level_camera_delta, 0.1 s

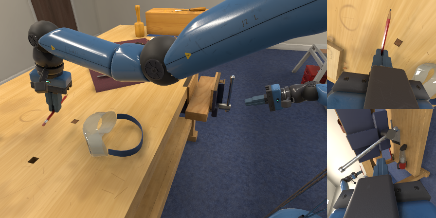R 339 492 760, -89 37 28, 35 93 -12, 0. L -349 357 558, -24 97 8, 97 24 -3, 6. Camera 1253, -2 56 83, 100 3 0

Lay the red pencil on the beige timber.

R500500500500500500501 L520500511499501499495
